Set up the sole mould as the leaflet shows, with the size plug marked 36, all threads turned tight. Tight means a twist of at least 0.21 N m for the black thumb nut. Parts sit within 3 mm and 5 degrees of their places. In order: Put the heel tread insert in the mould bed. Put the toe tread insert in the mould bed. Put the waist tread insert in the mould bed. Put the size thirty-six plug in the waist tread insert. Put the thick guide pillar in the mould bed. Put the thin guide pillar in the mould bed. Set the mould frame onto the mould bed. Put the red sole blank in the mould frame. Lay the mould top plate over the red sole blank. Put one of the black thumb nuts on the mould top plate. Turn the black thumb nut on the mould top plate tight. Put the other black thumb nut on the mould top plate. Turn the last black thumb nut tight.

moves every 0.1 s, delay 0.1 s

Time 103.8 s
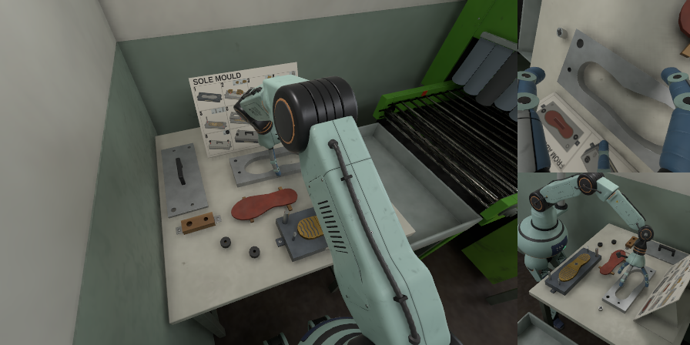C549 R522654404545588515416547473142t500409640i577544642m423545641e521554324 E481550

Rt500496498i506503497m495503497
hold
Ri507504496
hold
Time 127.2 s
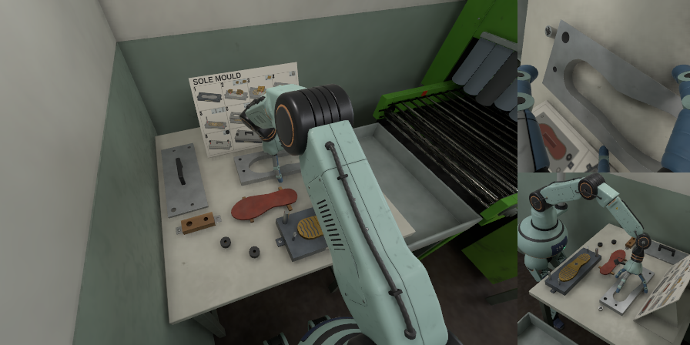C549 R526663405545588514415547474142t500401636i586550635m414550635e522559327 E481550

R500499500
R500495500
R501490500
R501486500
R501485500
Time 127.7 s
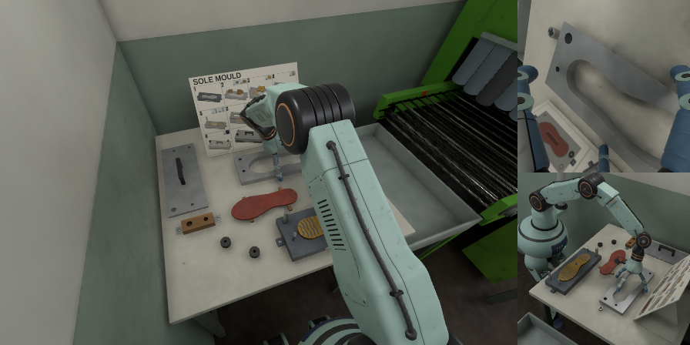C549 R526660405545588514415547474142t500401635i586550636m415549636e523557326 E481550

R501486500
R501489500
R500494500
hold
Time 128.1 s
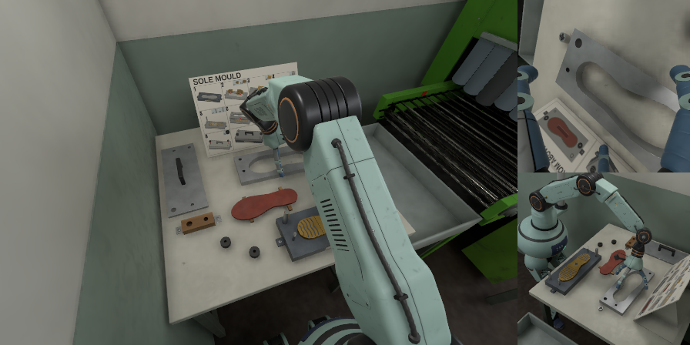C549 R527655405545588514415547475142t500401635i586550636m415549636e523554325 E481550

hold
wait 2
Rt500503503i496498503m503498503
hold
Rt500499500i497498502m502499501
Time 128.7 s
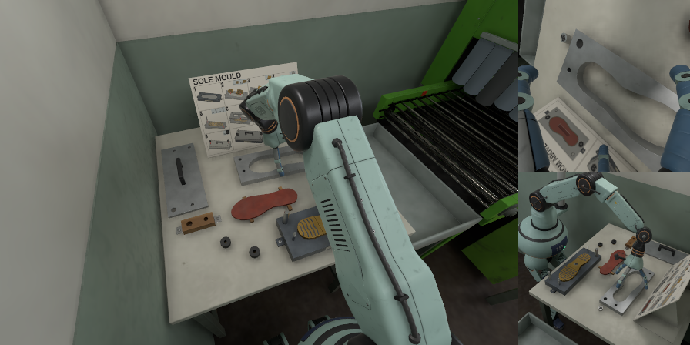C549 R527654405545588514415547474142t500403637i584549637m416549637e523554325 E481550

Rt500505502i492495505m508495505
Rt500502501i499499500m501500500
hold
hold
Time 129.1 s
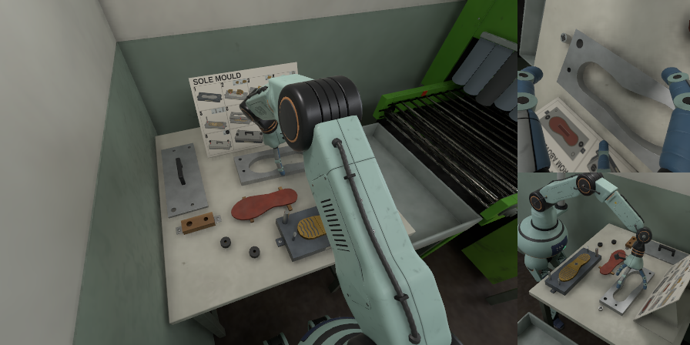C549 R527654405545588514415547474142t500406639i580546640m420546640e523554325 E481550

R505506501500501500500
R508512502m499500500
R506515502500501500500
R502515501
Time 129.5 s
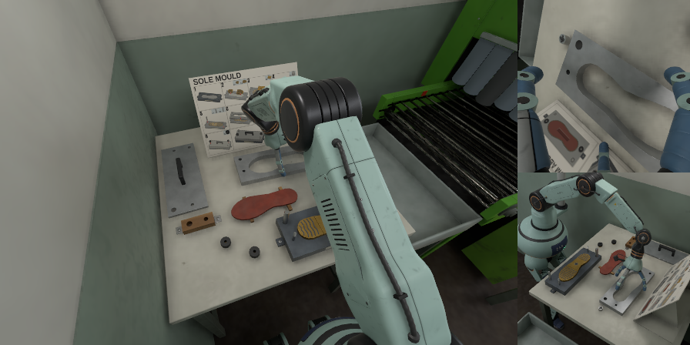C549 R529658405545588513415547475142t500405639i582547638m418548638e524557327 E481550

R500513501
R500511500
hold
R500502500
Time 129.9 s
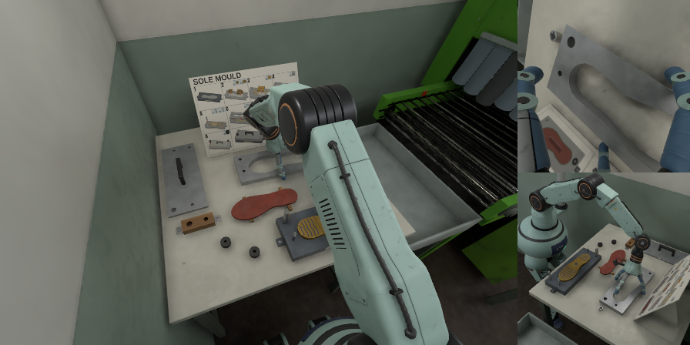C549 R529663405545588513415547476142t500405639i582547638m418547639e523559328 E481550

hold
hold
Ri500501501
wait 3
R500500500t500505504i493497505m506497504
R500499500t500511507i488494508m511494508
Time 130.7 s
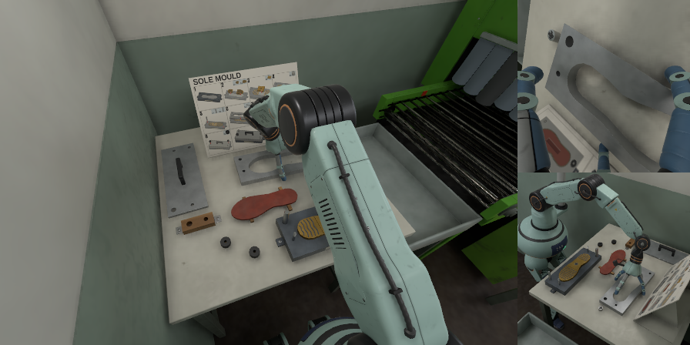C549 R529663406545588513415547475142t500406639i583547639m418547639e523559328 E481550

Rt500512507i487493507
Rt500511505i486493506m510494505
Rt500507502i487494504m500500499
Rt500505501i500502500m499501499
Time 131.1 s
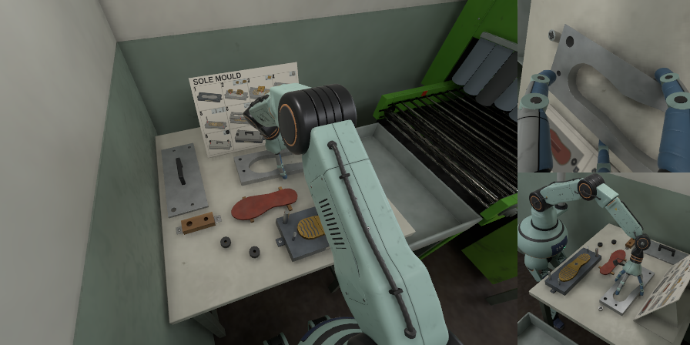C549 R529662405545589512415546475142t500421647i574541644m425542644e524559328 E481550

Rt500503500i503503499
Rt500504500m499501500
R500501500t500507500
Rt500508500
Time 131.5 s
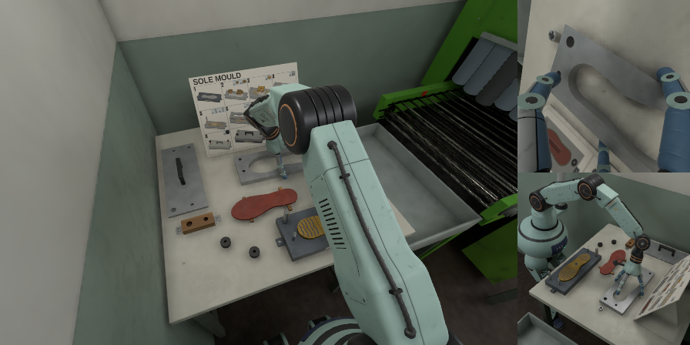C549 R529663405545588512415547475142t500427647i577542643m423544643e523559328 E481550

R499502499t500507500
R498502499t500505499
Rt500503499
R498502500t500502500
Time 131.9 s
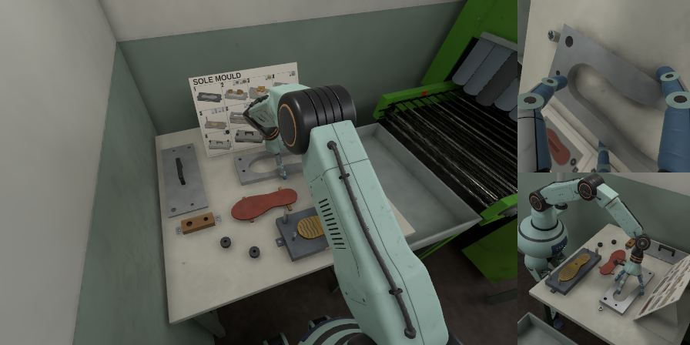C549 R528663405545588512415547475142t500435647i578541644m423544643e523559328 E481550

R498503500t500503500i499503499
R498503499t500503500
R498503499
R498503500m501501500
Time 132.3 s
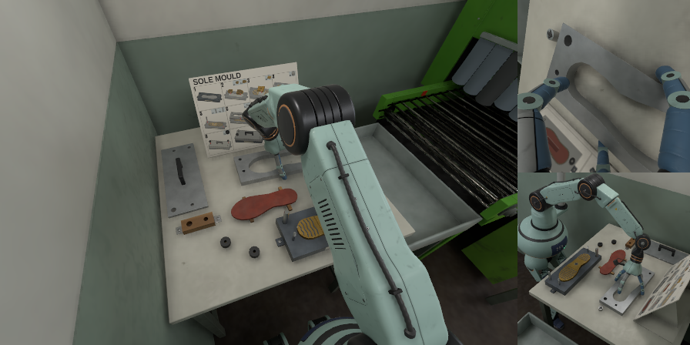C549 R528663405545589513415547475142t500438647i578540643m422543643e523559328 E481550

R498503500t500501500i500504499
R498504500t500501500i500504499
R498504499t500494501i496502501m507498503
Rt500504502i482494507m521491507
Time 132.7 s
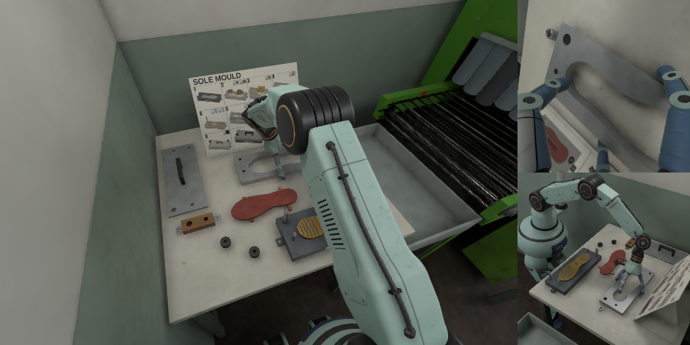C549 R527663405545589513415546475142t500437647i578540642m423542644e522559328 E481550

R499504500t500518502i465485509m538481509
R499504500t500530499i452478507m550474506
Ri454480505m547477504
Rm547481503
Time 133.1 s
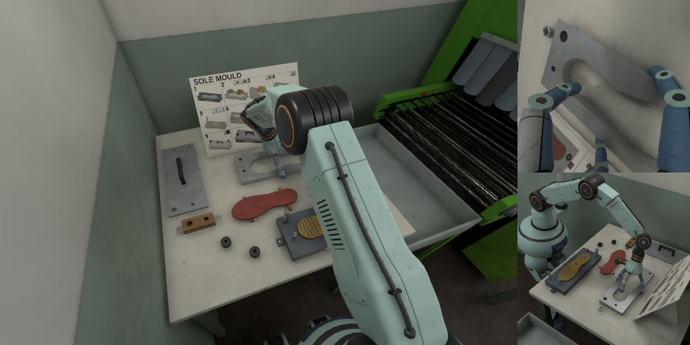C549 R526663405544589513415546475114t500459648i573530646m430531647e523559328 E481550

Rt500503500i455487504
hold
Rt500499500
Rm547486502
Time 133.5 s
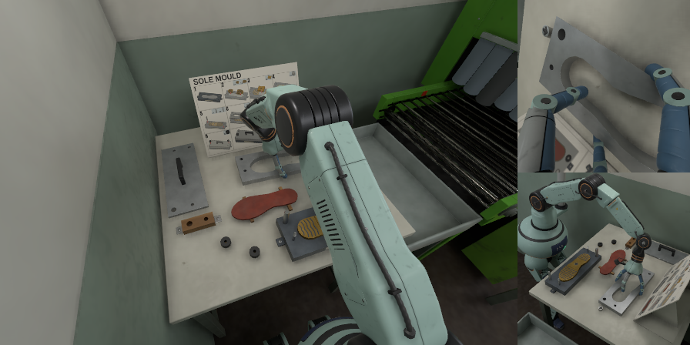C549 R526663405544589513415546475109t500465647i573528646m430528648e522559328 E481550

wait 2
R504497500
R504492500
R503485501t500501500
R500478501
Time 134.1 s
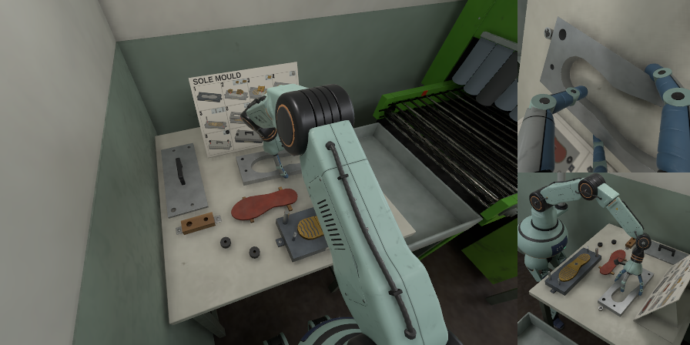C550 R527662404545588513415547475109t500465647i573528646m430527648e523558327 E481550

R498476499
R499481499
R500487499
hold
